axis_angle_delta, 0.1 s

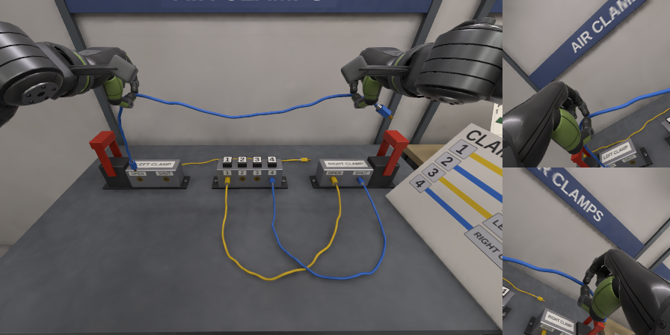R 559 -213 376, 58 -1 -81, 81 -1 58, 0, tips 18 35 107, 20 50 108, 7 45 63, -10 43 56, -22 42 51. L 557 240 377, 58 0 -82, -82 0 -58, 0, tips 17 -36 106, 19 -51 108, 7 -45 63, -10 -43 56, -22 -42 51. Base. Head 0 37. Camera 109 0 532, 79 0 -61, 0 -100 0

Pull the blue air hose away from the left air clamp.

right position: 0.0 0.0 0.0; rotation: -0.21 0.96 0.19 0.1; thumb: 0.1 1.1 -0.6; index: 0.2 -1.0 -0.7; middle: 0.0 0.0 0.1; ring: 0.0 0.0 0.0; little: 0.0 0.0 0.0
left position: 0.0 0.0 0.0; rotation: 0.27 0.96 0.00 0.1; thumb: 0.1 -1.0 -0.5; index: 0.2 1.0 -0.6; middle: 0.0 0.1 0.1; ring: -0.1 0.0 0.0; little: 0.1 0.1 0.1
base: 0.0 0.0 0.0
